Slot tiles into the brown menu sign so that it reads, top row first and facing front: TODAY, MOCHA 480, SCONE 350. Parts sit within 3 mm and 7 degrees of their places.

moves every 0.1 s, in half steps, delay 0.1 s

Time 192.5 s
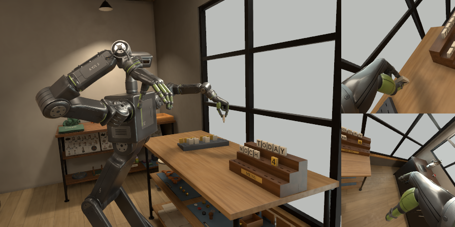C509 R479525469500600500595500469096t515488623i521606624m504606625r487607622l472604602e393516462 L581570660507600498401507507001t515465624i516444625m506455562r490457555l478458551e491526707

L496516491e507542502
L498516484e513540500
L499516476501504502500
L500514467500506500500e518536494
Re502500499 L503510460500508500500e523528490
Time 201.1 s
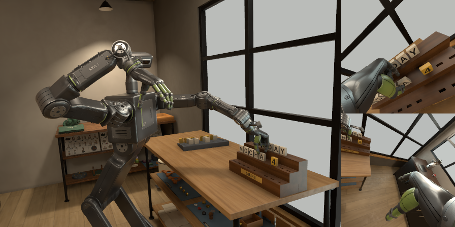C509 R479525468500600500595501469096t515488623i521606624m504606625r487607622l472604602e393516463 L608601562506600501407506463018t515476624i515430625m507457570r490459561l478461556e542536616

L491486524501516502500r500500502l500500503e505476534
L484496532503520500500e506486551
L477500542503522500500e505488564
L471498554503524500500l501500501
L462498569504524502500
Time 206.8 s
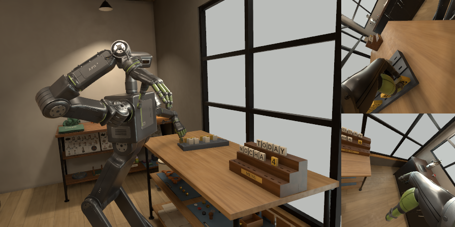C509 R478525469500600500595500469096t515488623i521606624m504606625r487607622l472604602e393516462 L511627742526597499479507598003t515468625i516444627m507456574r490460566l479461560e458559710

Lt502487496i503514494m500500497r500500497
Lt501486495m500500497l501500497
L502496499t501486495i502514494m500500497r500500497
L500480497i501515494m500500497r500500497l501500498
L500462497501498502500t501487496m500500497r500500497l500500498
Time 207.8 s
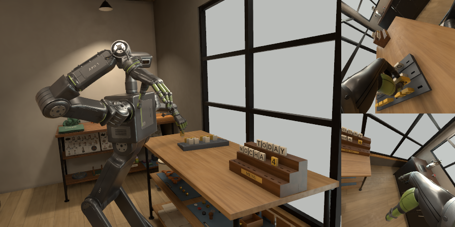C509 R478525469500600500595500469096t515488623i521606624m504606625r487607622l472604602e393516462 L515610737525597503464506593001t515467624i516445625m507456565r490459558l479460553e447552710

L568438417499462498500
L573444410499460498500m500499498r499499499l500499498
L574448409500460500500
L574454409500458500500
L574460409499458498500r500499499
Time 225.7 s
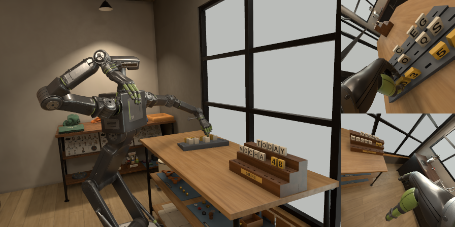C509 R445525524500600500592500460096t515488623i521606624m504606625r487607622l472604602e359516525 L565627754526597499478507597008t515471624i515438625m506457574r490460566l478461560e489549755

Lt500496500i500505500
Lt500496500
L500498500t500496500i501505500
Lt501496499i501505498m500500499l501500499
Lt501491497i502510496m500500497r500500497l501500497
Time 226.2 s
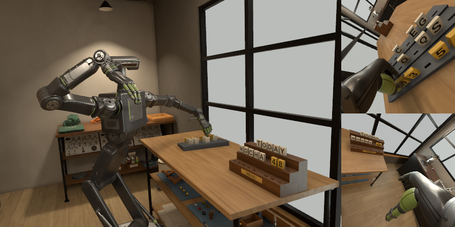C509 R445525524500600500592500460096t515488623i521606624m504606625r487607622l472604602e359516525 L565627754526597499478507597002t515467625i516443626m506457574r490460566l478461560e489550755

L499496498t501486495i502514494
L499482498i502513495m500500497r500500497l501500497
L500464497t501485495i502513495m500500497r500500497l500500498
L504442495500488500500m500500497l500500498
L510426490498472501500t502486495m500500497r500500497l500500498
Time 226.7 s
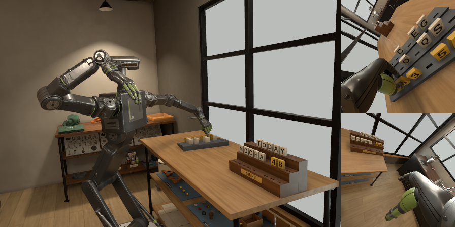C509 R445525524500600500592500460096t515488623i521606624m504606625r487607622l472604602e359516525 L565624754526597499478507597000t515466624i516444625m506456570r490460562l479461556e488548756

L526424481498460501500
L543432468500454500500m500500497r500499497l500499498
L558442457500448500500
L570448450500444500500m500500497r500499498l500499498
L576456448500444500500
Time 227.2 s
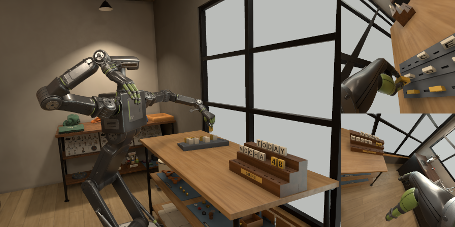C509 R445525524500600500592500460096t515488623i521606624m504606625r487607622l472604602e359516525 L574605748523597508444506582000t515466624i516444625m506456566r490459558l479460553e481539760

L576462448500446500500m500499498r499499498l500499499
L578468447500446500500
L580472447500446500500
L572478453502450499500
L562482459502458499500e560514447
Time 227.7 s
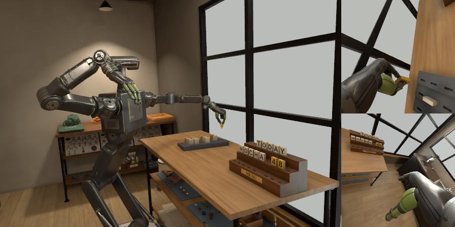C509 R445525524500600500592500460096t515488623i521606624m504606625r487607622l472604602e359516525 L595596734516597518410506544001t515466624i516444625m506455564r490458556l478459551e493546752

L543490470502472499500e546504458
L522498483500486500500
L508502494501494502500
hold
hold
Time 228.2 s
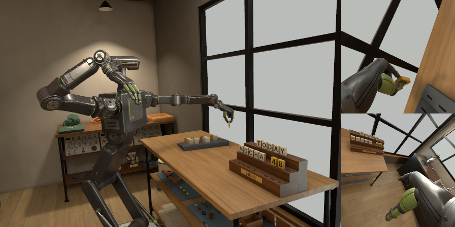C509 R446525524500600500592501461096t515488623i521606624m504606625r487607622l472604602e359516525 L606593727511597521403506523001t515466624i516444625m506455564r490458556l478459551e504548743

hold
hold
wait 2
L496498501
hold
L498498501
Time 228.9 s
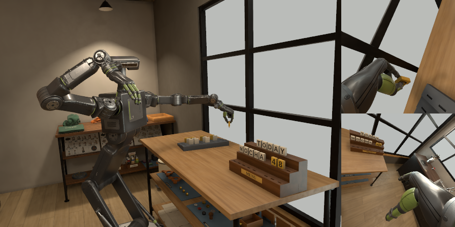C509 R446525524500600500592501460096t515488623i521606624m504606625r487607622l472604602e359516525 L606594727511597522403506523001t515466624i516444625m506455564r490458556l478459551e504548743

L498498501
hold
B501499498
B509493489
B520484474
B530474460
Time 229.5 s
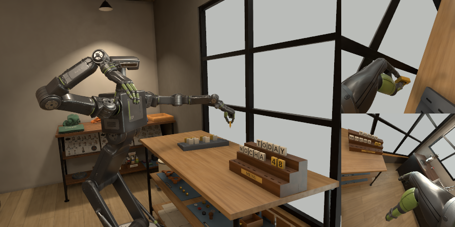C509 R443524522500600500591500458096t515488623i521606624m504606625r487607622l472604602e359516525 L608594721512597521403507525001t515466624i516444625m506455564r490458556l478459551e506548740

B538467451
B542464446
B540465447
B535470454
B526478465
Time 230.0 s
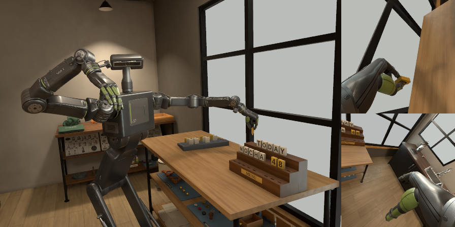C509 R432526490499600501581501442096t515488623i521606624m504606625r487607622l472604602e348517512 L631594654515597519410506543001t515466624i516444625m506455564r490458556l478459551e532548697

B515488480
Lt503486496m500500499r500499500l500499499 B507495491
B511495487
B523490474
B536484461
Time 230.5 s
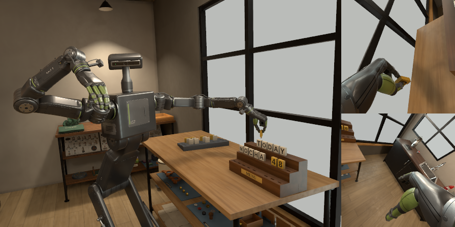C509 R424524484500600499577499436096t515488623i521606624m504606625r487607622l472604602e343516508 L636593632517597517413507549001t515466624i516444625m506455563r490457556l478458551e542548677

B544479452
B547477448
B546478450
B540481456
B530486466
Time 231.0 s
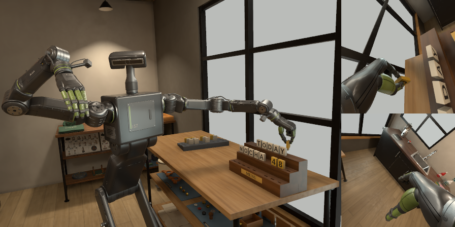C509 R413526458500600501564501423096t515488623i521606624m504606625r487607622l472604602e337517501 L648594565520597515424506565001t515466624i516444625m506455563r490457556l478458551e563548632

B517492480
hold
hold
hold
hold
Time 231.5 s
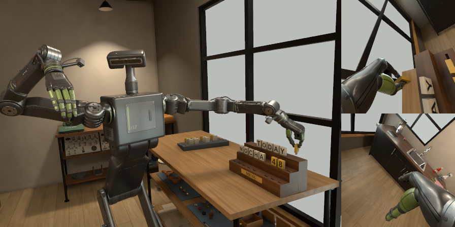C509 R408525455500600500560500420096t515488623i521606624m504606625r487607622l472604602e334517499 L648593550521597513427506568001t516466624i516444625m506455563r490457556l478458551e568548615

L501500492500500500500
hold
hold
hold
hold
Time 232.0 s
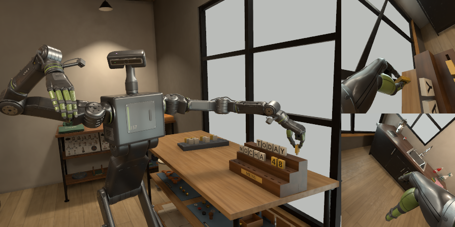C509 R408525454500600501560501420096t515488623i521606624m504606625r487607622l472604602e334516499 L649594549521597513427506568001t516466624i516444625m506455563r490457556l478458551e569548615

L490498493500478500500
L479492476500456500500
L460450450500446500500
L444412432500438500500
L429426416500432500500
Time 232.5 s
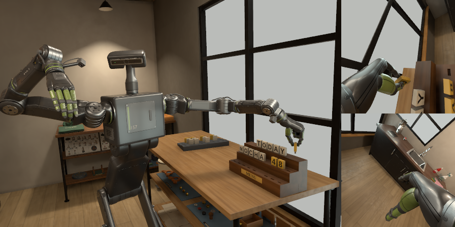C509 R409525455500600500560501420096t515488623i521606624m504606625r487607622l472604602e334516499 L642587542515597518409506541001t516466624i516444625m506455563r490457556l478458551e570548609

L423472410502430499500
L435530424502432499500
L452572443502436499500e480522390
L472578469501444502500
L487562490500454500500
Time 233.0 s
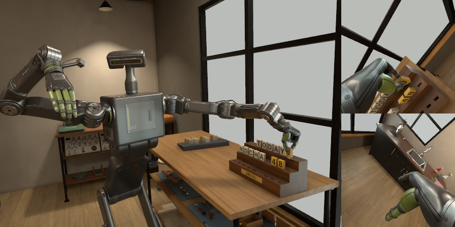C509 R408525454500600501560501420096t515488623i521606624m504606625r487607622l472604602e334516499 L626591523502597524402507480001t516466624i516444625m506455563r490457556l478458551e568549580

L496546501500472500500
L498530501500488500500
L498514501
hold
hold
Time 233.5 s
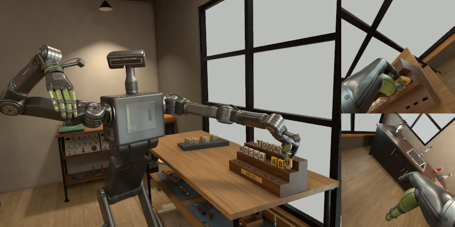C509 R408525455500600501560500420096t515488623i521606624m504606625r487607622l472604602e334517499 L625601522497597523408506462001t516466624i516444625m506455563r490457556l478458551e564553569

hold
hold
hold
L501498504
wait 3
L500500503
L501504502500502500500
L502508503t501485495
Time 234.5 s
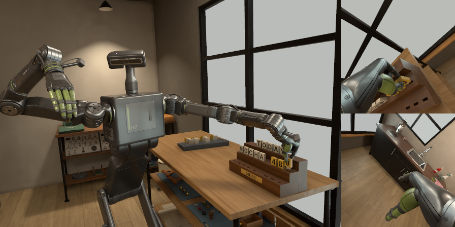C509 R408525454500600501560501420096t515488623i521606624m504606625r487607622l472604602e334517499 L625601522497597523408506462001t516466624i516444625m506455563r490457556l478458551e565553569

L500510503
L500510503
L498508501498502501500
L498508501
L500510503500500500500
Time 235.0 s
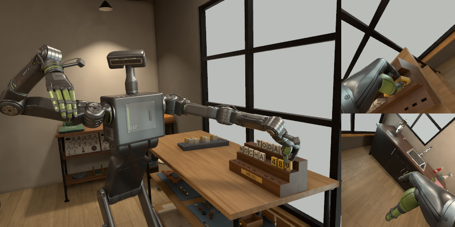C509 R408525454500600501560501420096t515488623i521606624m504606625r487607622l472604602e334516499 L625604522497597523407506463001t515466624i516444625m506455563r490457556l478458551e564555569

L500510503
L500506503
hold
hold
Lt501490497i501509497
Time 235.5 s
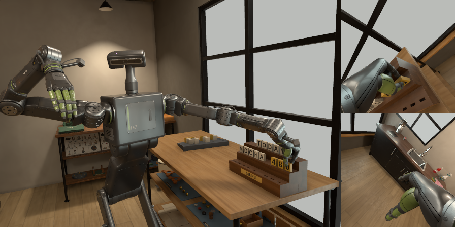C509 R408525454500600501560501420096t515488623i521606624m504606625r487607622l472604602e334516499 L625606522497597523407506463001t515466624i516444625m506455563r490457556l478458551e564556569

L500500503500502500500t500497499i500503499
Lt500501500i500499500
Lt500503500i500497500
Lt500503500i500497500
hold
Li499497500m500500502r500501502l500501501
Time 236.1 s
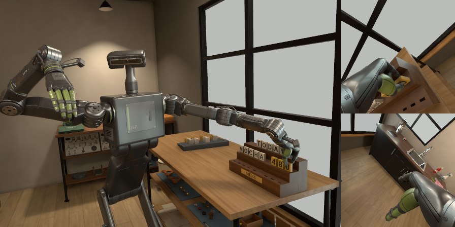C509 R408525454500600501560501420096t515488623i521606624m504606625r487607622l472604602e334517499 L625606522497597524407506464005t515469624i516441625m506455563r490457556l478458551e564556569

L500494503t500504500i499493500m500501505l500501503
L498484501t500507500i499490500m500503506r500502506l500501504
L497474500m500501506r500501504l501502506
L497462502498506501500m500499504
L496454511497518500500m500499504r500500502l501500502
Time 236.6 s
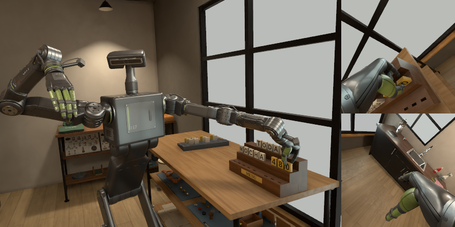C509 R408525454500600501560501420096t515488623i521606624m504606625r487607622l472604602e334516499 L625604522497597523407506464016t515475624i515431625m507458569r490459561l478459555e564555569

L489454528497532500500r500500502l500500502
L480460550496542501500r500500502
L471468572494548499500m500500502r500500502l501501502e518482641
L463472588493550500500r500500502
L456476601494554502500
